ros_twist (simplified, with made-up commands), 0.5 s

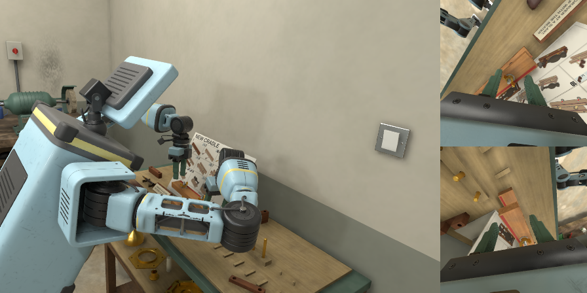R 488 -162 923, -1 31 -95, -97 21 8, 63. L 495 98 946, -6 -7 -100, 87 49 -9, 46. Base. Camera -177 -1003 1487, 59 75 -30, 79 -60 7

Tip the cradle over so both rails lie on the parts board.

right_twist: {linear: {x: 0.000, y: -0.020, z: 0.010}, angular: {x: 0.02, y: 0.25, z: -0.65}}
right_gripper: {position: 0.063}
left_twist: {linear: {x: 0.008, y: 0.042, z: -0.008}, angular: {x: -0.13, y: 0.15, z: 0.63}}
left_gripper: {position: 0.046}
cmd_vel: {linear: {x: 0.000, y: 0.000}, angular: {z: 0.000}}
